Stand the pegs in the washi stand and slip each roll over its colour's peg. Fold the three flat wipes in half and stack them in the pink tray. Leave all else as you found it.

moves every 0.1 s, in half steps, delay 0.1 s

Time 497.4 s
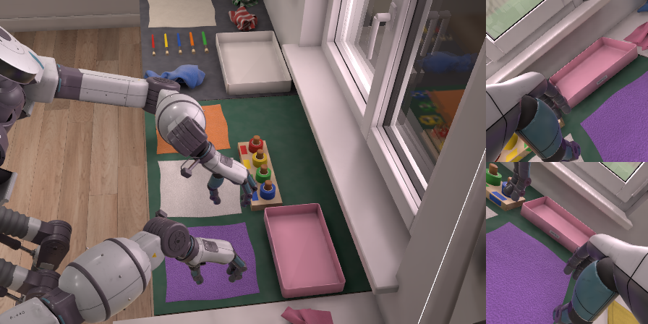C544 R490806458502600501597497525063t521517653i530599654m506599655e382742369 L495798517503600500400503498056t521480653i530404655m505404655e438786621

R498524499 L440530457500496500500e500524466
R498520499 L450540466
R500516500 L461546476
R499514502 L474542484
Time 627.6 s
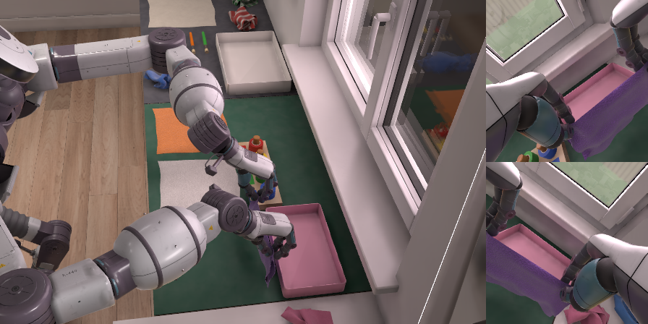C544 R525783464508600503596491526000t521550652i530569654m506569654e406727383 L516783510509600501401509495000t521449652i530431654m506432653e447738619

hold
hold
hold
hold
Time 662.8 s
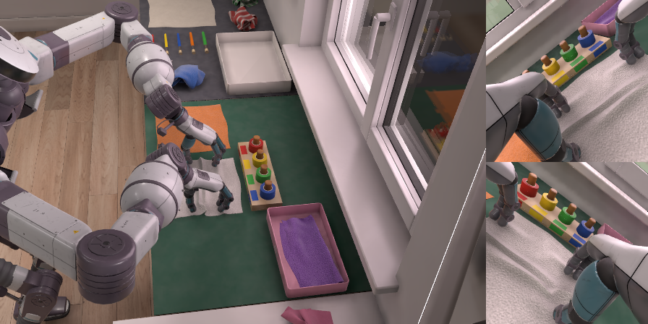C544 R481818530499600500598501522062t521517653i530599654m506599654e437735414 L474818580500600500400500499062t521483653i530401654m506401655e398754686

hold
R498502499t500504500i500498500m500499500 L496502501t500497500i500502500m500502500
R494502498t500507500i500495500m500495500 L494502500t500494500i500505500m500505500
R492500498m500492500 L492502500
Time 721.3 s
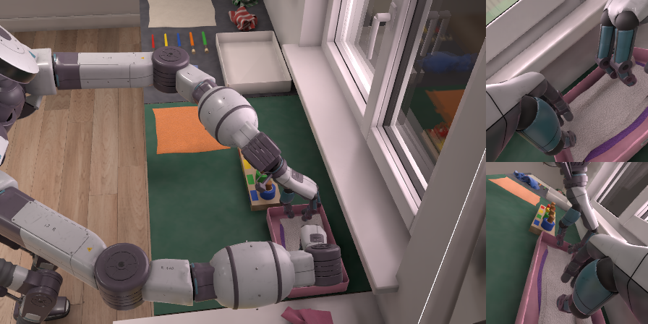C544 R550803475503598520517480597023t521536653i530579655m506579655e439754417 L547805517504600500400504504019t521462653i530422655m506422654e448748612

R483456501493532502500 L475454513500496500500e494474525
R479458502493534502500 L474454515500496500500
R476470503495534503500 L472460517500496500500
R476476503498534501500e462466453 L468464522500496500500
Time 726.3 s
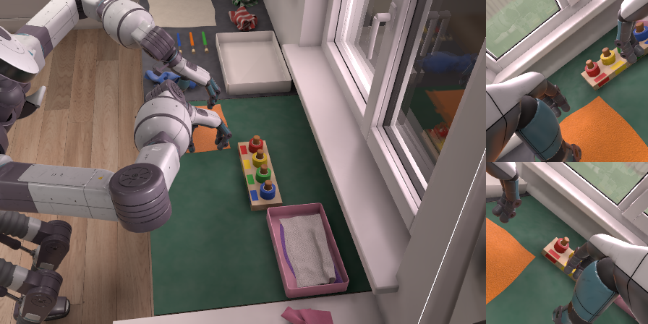C544 R476793576501600501595499531066t521515653i530601655m505601655e452720453 L466792626502600500400502495066t521485653i530399655m506399654e353743704

R465512588500504500500e519502596 L465514586
R466524584499504502500e516508591 L467528580501500502500
R468536576500504500500e513518588 L471542573
R477556560500502500500e511536572 L479558556
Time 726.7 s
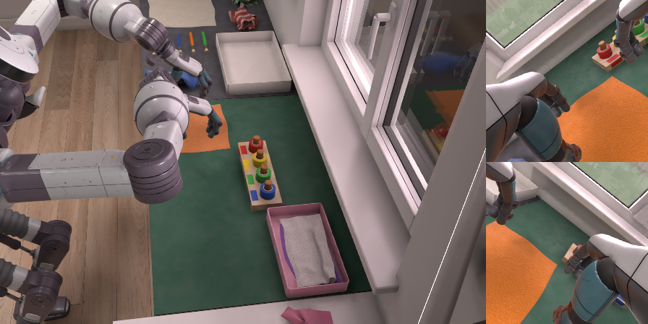C544 R468798594501600500596499528066t521515653i530601655m505601655e455722473 L458798643501600500400501495066t521485653i530399655m506399654e335744706

R485566543e508542555 L488566538
R492566527e506538535 L493564523
R495554517502500501500e504528522 L495552515
R496538511e503522511 L496538511
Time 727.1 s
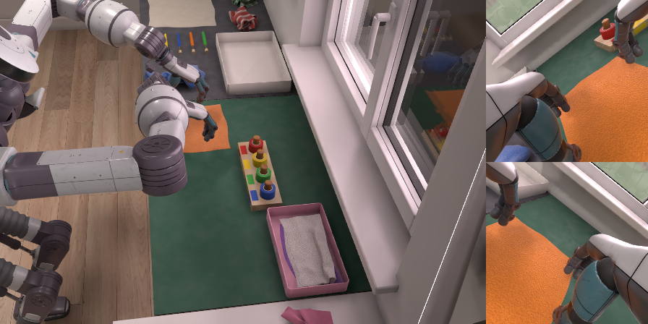C544 R466811601500600500596500527066t521515653i530601655m505601655e457730482 L457811650500600500400500495066t521485653i530399655m506399654e330744706

R498526508 L498522508500498500500
R499512504 L499512504
R500504500500500500500
hold
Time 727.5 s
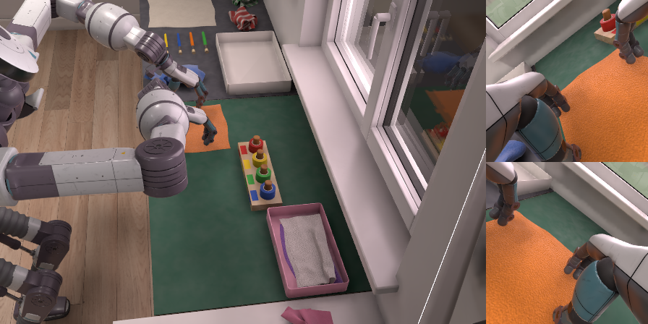C544 R466815602500600500596500527066t521515653i530601655m505601655e457732484 L456814651500600500400500494066t521485653i530399655m506399654e330744706

hold
R500504500 L500504500
R500508500 L500508500
R500510500 L502510499
R502510501 L502510499
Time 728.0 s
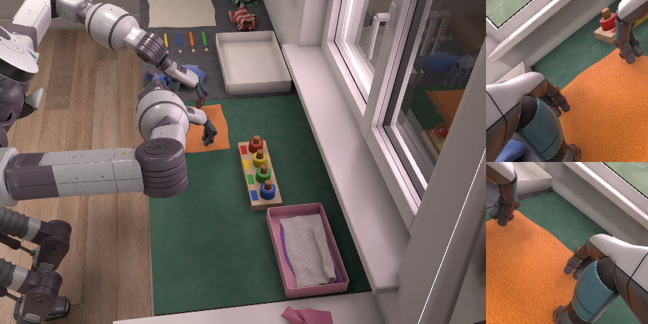C544 R466816602500600500596500527066t521515653i530601655m505601655e457733484 L456815651500600500400500494066t521485653i530399655m506399654e330744706

R502510501 L502510499
R501510498 L500508500
R501510498 L500508500498500501500
R500508500 L501508498
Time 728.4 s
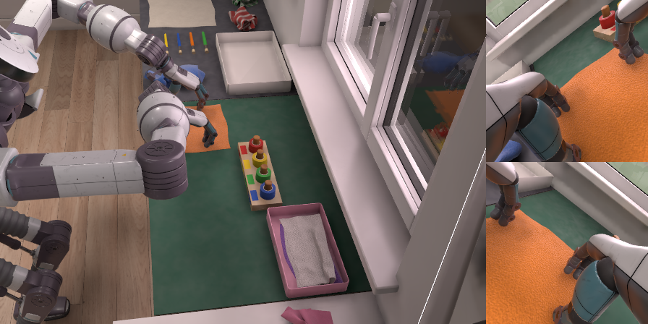C544 R466818602500600500596500527066t521515653i530601655m505601655e457735484 L457817651500600500400500494066t521485653i530399655m506399654e331745706

R500504500 L502506499
R500504500
hold
Rt501500500
Rt501504500i500498500m500498500 Lt500497500i500502500m500502500
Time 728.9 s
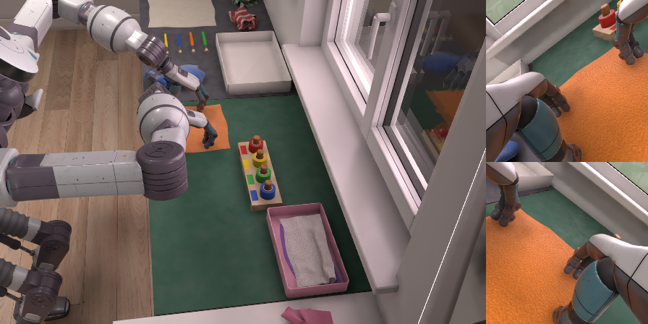C544 R466818602500600500596500527066t521515653i530601655m505601654e457735484 L457818650500600499400500494066t521485653i530399655m506399654e331745706

Rt501506500i500495500m500495500 Lt500494500i500505500m500505500
hold
Rt500505500i500496500m500495500 Lt500500501i500501500m500501500
Rt500503500m500499500 Lt500496500i500503500m500501500
Rt501510499i500494499m500497499 Lt500499500i500502500m500501500
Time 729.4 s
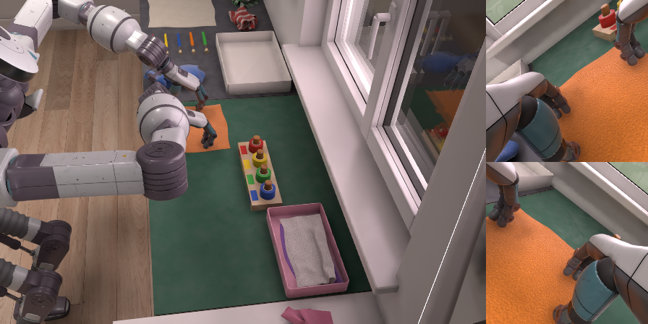C544 R466818602500600500596500527059t521517653i530595655m505598654e457735484 L457818650500600499400500494058t521481654i530403655m506403654e331745706

Rt501517498i500491499m501495499 Lt500498500
Rt501518498i500490499m501494499 Lt500492499i500506499m500504500
Ri500493499m500494499 Lt500499500i500501500m500502500
Rt500505500m500495500 Lt500502500i500499500
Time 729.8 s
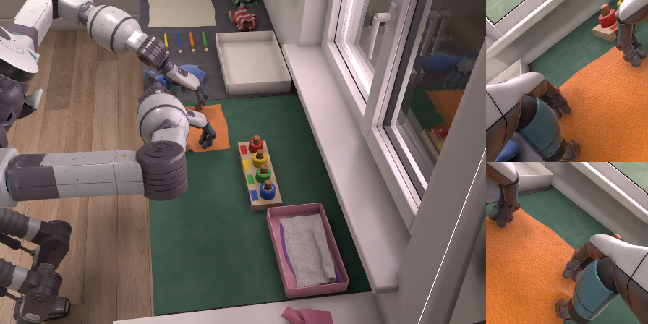C544 R466818602500600500596500527037t522532652i530585654m506593653e457735484 L457818650500600499400500494048t522475653i530408654m506406654e331745706

Rt500500501i500499500 Lt500504500
Rt500499501i500500501m500497501
Rt500498500
Rm500498500
Rt500498500m500498500
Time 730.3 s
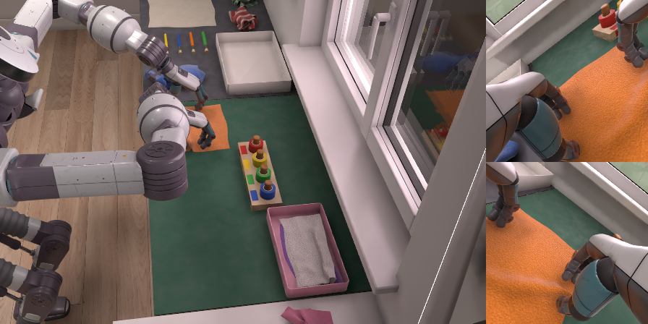C544 R466818602500600500596500527033t522532652i530583654m506588654e457735484 L457818650500600499400500494053t521479653i530405655m506406654e331745706

hold
Rt500498501i500501501 L498500499501500498500
L498500499501500496500
L500500500501500496500
L500500500
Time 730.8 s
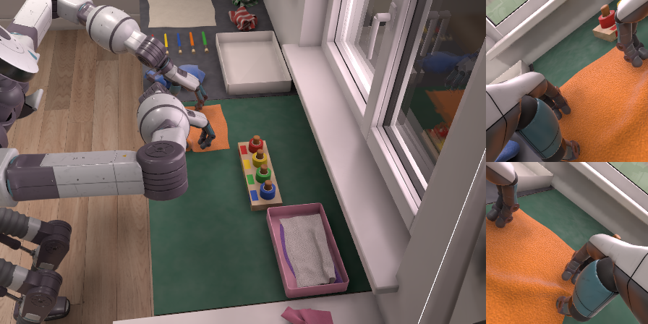C544 R466818602500600500596500527033t522533653i530584655m506587654e457735484 L457818650502600500400502494053t521479653i530405655m506406654e331745706

Ri500499499m500498500
hold
Lt500498500i500502500m500502500
L504500501t500495500i500505500m500505500
L506500502t500495500i500505500
L508502500t500495500i500504500m500504500
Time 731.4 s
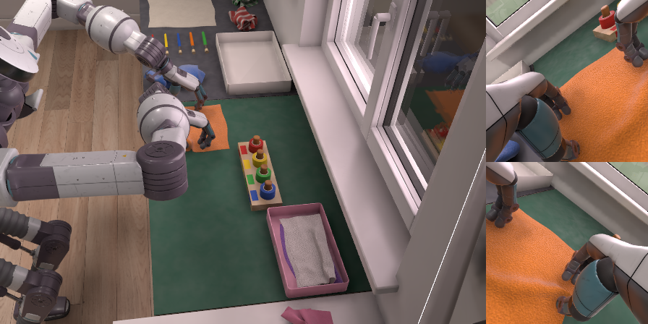C544 R466818602500600500596500527032t522533653i530583654m506586654e457735484 L457818650502600500400502494047t521476653i530409655m506409654e331745706

L508502500t500498500m500501500
L508502500t500493499i500503499m500501499
L508502500t500498500i500501500m500501500
Lt500499500i500501500
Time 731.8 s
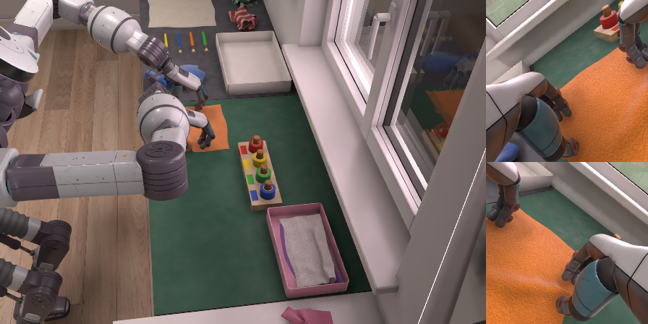C544 R466818602500600500596500527032t522533653i530583654m506586654e457735484 L459818651502600500400502494039t521472653i530413654m506412654e332745706

Lt500496499i500504500m500502500
L500500500t500500501i500499500m500499500
Lt500501500m500499500
hold
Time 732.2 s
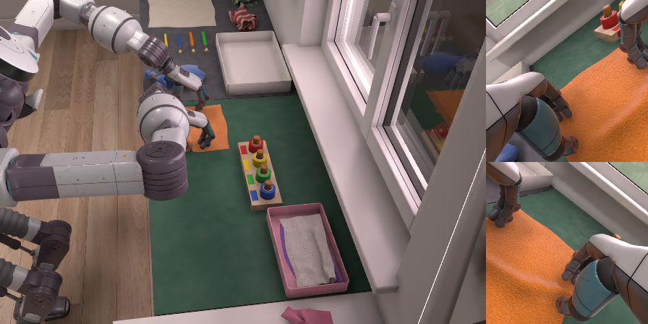C544 R466818602500600500596500527032t522533653i530583654m506586654e457735484 L459818651502600500400502494037t521471653i530414654m506412654e333745706

hold
R500500500499500502500 L500498500
R500498500 L500496500499500504500
R500496500499500502500 L501494498
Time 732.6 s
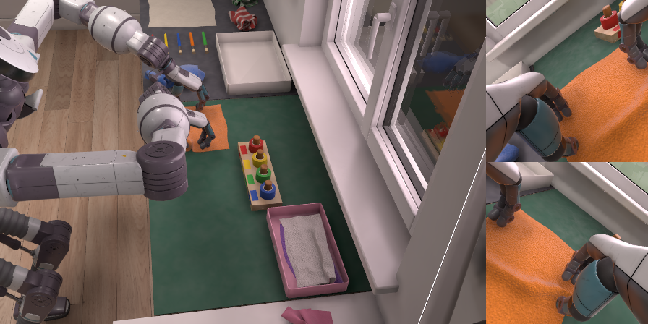C544 R466818602499600500596501527033t522532653i530583654m506586654e457735484 L459818651502600500400502494040t521472653i530412654m506412654e333745706

R500494500499500502500 L501494498499500504500
Rt500498500i500504501m500502500
Rt500494500i500507501m500505500
Rt500491500i500510500m500508500
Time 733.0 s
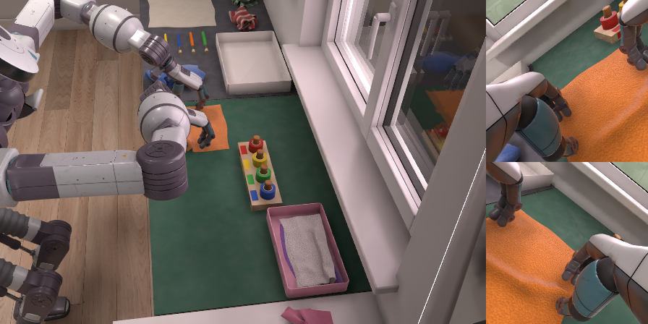C544 R466817602498600500596502527036t522530653i530586655m506587654e457734484 L459817650499600499400499494040t521472653i530412654m506412654e333745706

Rm500507500
Ri500504500
hold
R502500501t500501500i500499500m500499500 Lt500502500i500498500m500497500
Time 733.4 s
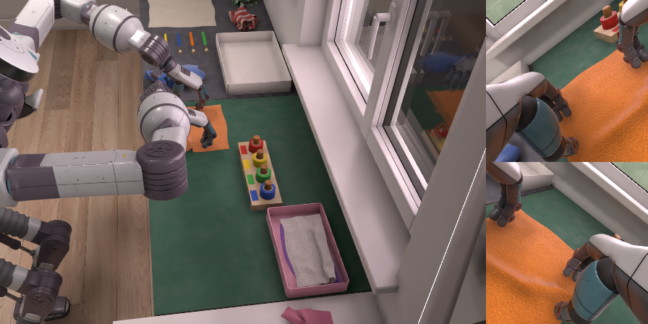C544 R466817602498600500596502527052t522522653i530594655m506595654e457734484 L459817650499600499400499494040t521472653i530412654m506412654e333745706

Ri500498500m500498500 Lt500506500i500494500m500494500
R504500501 L498500501t500509500i500491500m500491500
R504500501 Lt500508500
R504500499 L498500501i500496500
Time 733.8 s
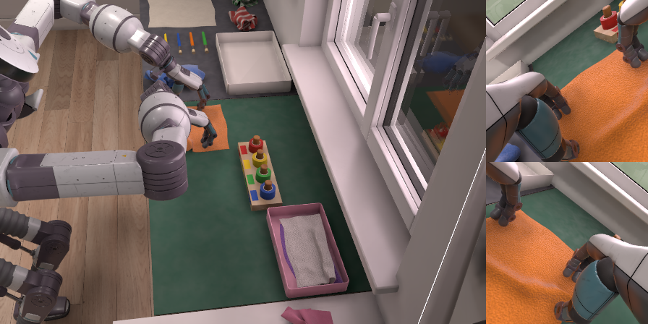C544 R467817602498600500596502527050t522523653i530593655m506593654e457735484 L459817650499600499400499494057t521480653i530403654m506403654e333745706

R504500499 L498500499
R504500499 L496500499
R504500501
R504500501 L498500501
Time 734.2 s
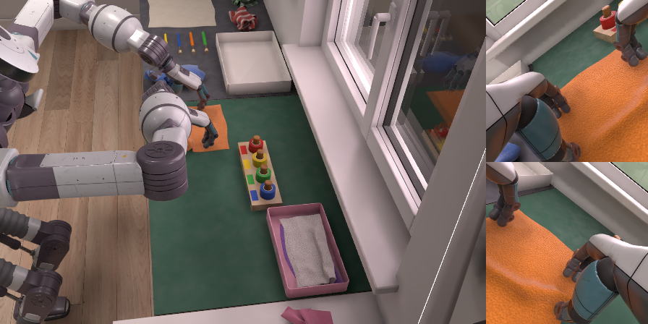C544 R468817602498600500596502527049t522523653i530593655m506593654e457735483 L458817650499600499400499494060t521482653i530402654m506402654e332745706

R502502501 L499502502
R500506500 L500506500
R500508500 L500508500
R500506500e500498506 L500506500
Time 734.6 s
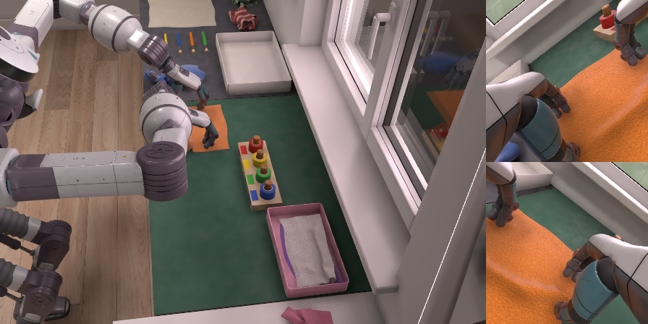C544 R468818602498600500596502527049t522523653i530592655m506592654e457735484 L458818650499600499400499494060t521482653i530402654m506402654e332745706

R500504500e499492502
Re499498502
hold
hold
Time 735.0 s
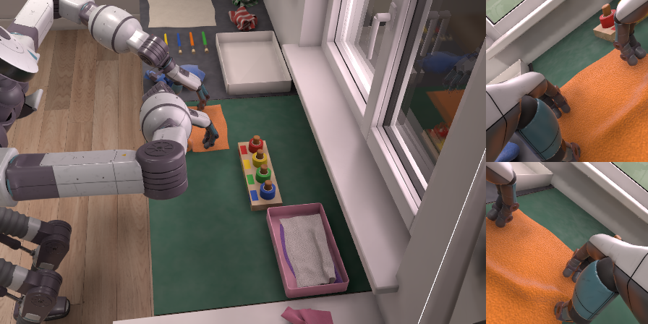C544 R468818602499600500596501527049t522523653i530592655m506592654e457734484 L458818651499600499400499494060t521482653i530402654m506402654e332745706

R498504499t500501500i500498500m500499501 L498502499t500497500i500502500m500501500
R496504499t500504500i500495500m500496500 L496502501t500494500i500505500m500504500
R494504498 L496502501
R492504498t500504500m500499500 L494502500i500504500m500505500
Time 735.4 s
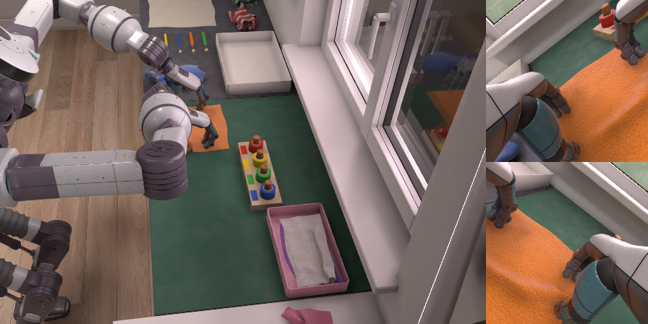C544 R468818602499600500596501527044t522526653i530588655m506592654e457734484 L457818651500600499400499494052t521478653i530406654m506404654e332745706

R492504498m500499500 Lt500500501i500501500m500500501
Rt500506499i500496499m500497499 L496502501t500497500i500503500m500501500
Rt500509498i500493499m500494499 L496502501t501492499i500505499m500503499
R498504499 Lt501489498i500507499m500505499
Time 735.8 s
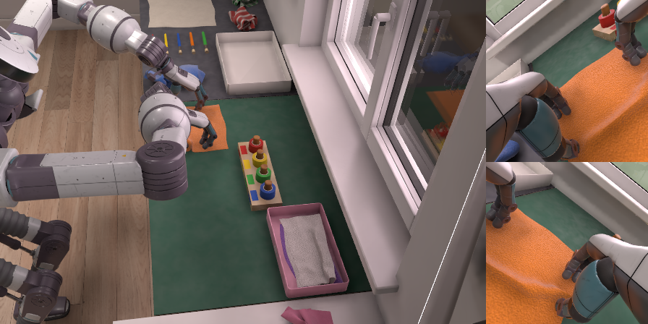C544 R467818602499600500596501527036t522532652i530586654m506590654e457735484 L456818650500600499400500494046t522474653i530410654m506405654e331745706

Rt500506499i500494499m500496500 Lm500505500
Ri500495499m500497500 Lt500497500
Rt500501500 Lt499501501m500502500
Rt500499501i500498500 L500500500t499502501
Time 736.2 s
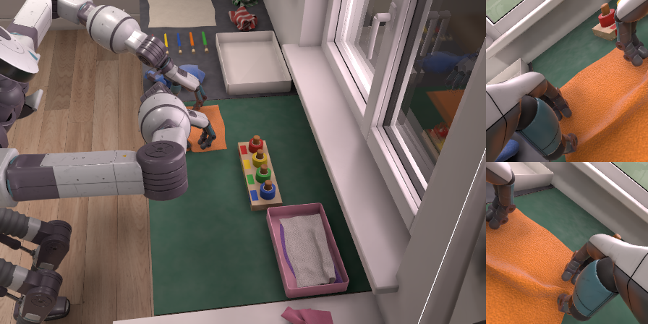C544 R467818602499600500596501527026t522537651i530580653m506586654e457735484 L456818650499600499400499494035t522467652i530414654m506409654e331745706

Rt500497501i500501501 Lt500502501i500500501m500502500
hold
Rt500498501m500498501 Lt500501500
Rt500498500 Lm500502500
Rt500498500
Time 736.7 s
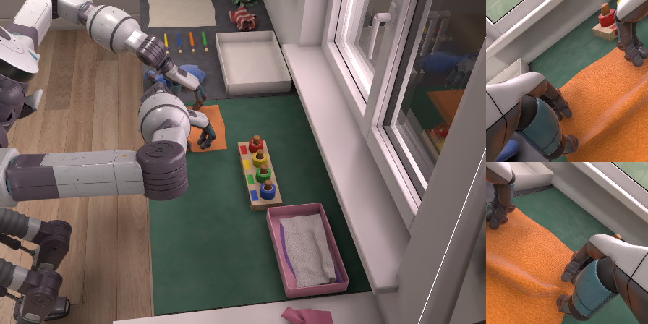C544 R467818602499600500596501527029t522534653i530581654m506586654e457735484 L456818650499600499400499494036t522469653i530414654m506411654e331745706

R498504499500500500500 L500502500501500498500m500501500
R498504499501500498500t500499501 L500502500501500496500t500501500
L500500500501500496500
R501504498 L499500502
